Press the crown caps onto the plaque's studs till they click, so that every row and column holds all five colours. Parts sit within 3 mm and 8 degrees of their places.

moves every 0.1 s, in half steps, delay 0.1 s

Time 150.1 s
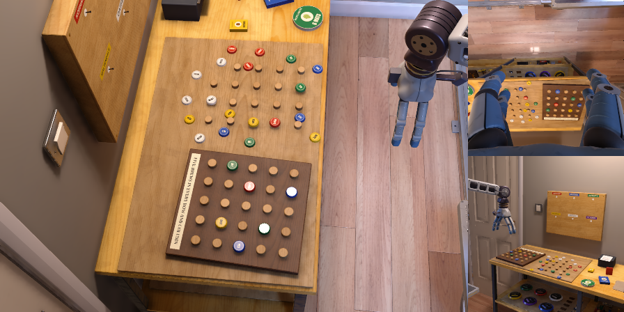C560 R576757418499600500488500401126t518426647i518574647m482574647r482426647e653687365

hold
B500496500
B500485500
B500469500
B500455500
B500445500
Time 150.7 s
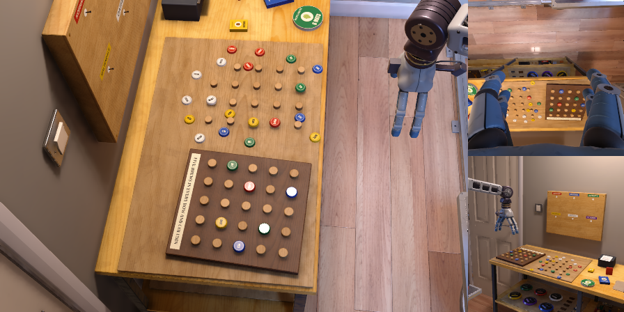C560 R577757426499600500488500401126t518426647i518574647m482574647r482426647e654687370

B500440500
B500439500
B500443500
B500451500
B500463500
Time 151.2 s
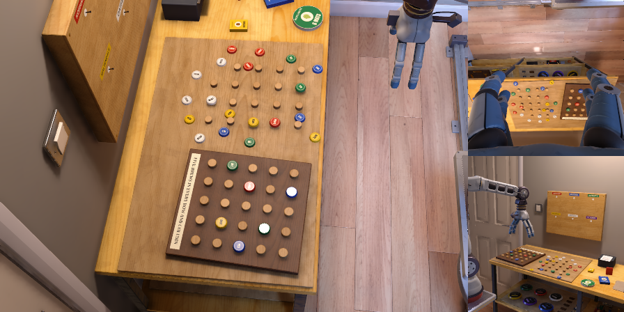C560 R580757456499600500488500401126t518426647i518574647m482574647r482426647e658687400

B500477500
hold
hold
hold
hold
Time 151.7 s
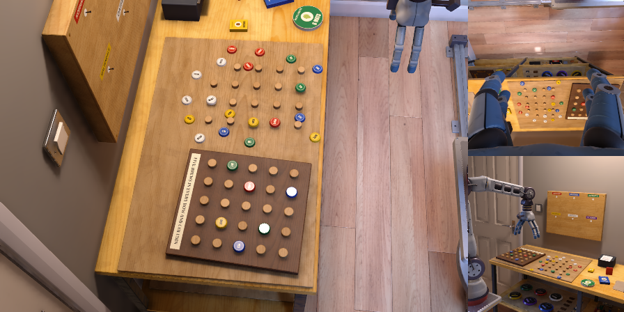C560 R581757464499600500488500401126t518426647i518574647m482574647r482426647e659687411

hold
hold
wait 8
R489508497500506494500t500501500
R476520491498512487500t500504500i500496500m500496500r500504500
R458538485497516482500t500507500i500493500m500493500r500507500
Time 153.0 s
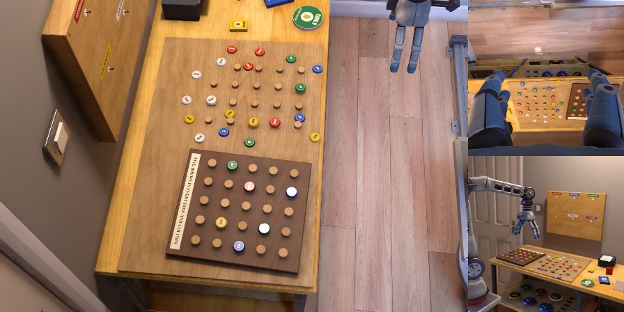C560 R581757464501600500487500401126t518426647i518574647m482574647r482426647e658686412

R450552480496520480500t500510500i500490500m500490500r500510500
R438566477494522477500t500510500i500490500m500490500r500510500
R436572476494522479500t500509500i500489500m500489500r500511500
R434576476494522479500t500506500i500489500m500489500r500511500
R432574477491522481500t500505500i500489500m500489500r500511500
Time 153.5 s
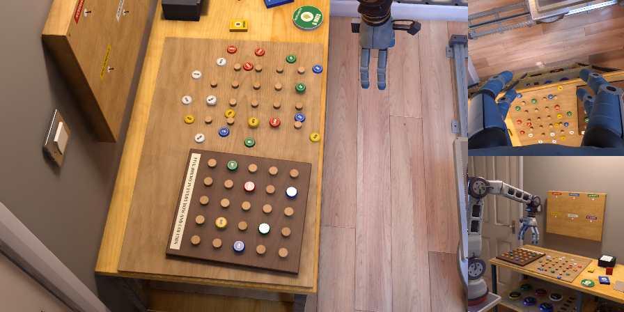C560 R568771459519598494470500405104t518440647i518560647m482560647r482440647e638687423

R432576477491522481500t500505500i500489500m500489500r500511500
R434574478491522481500t500506500i500489498m500489498r500511498
R432574477489522480500t500507499i500489493m500489493r500511493
R433572480489522482500t500508500i500489489m500489489r500511489
R445562483490520484500t500509497i500490486m500490486r500510486
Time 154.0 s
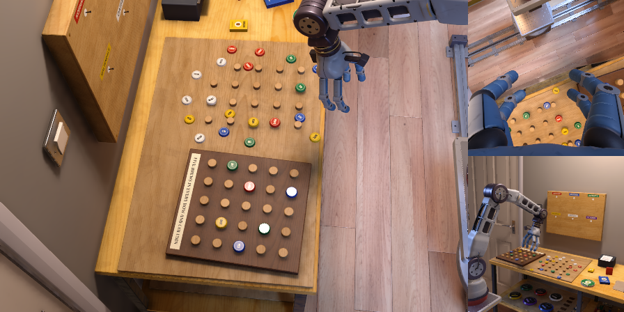C560 R550791452535592481451501413078t518449647i518543645m482543645r482457645e609696433

R457548485491518489500t500509494i500496493m500496493r500504493
R473530492494512494500t500509491i500496494m500496494r500504494
R485518495497506497500t500509488
R494510498t500505493
R498510499t500502495
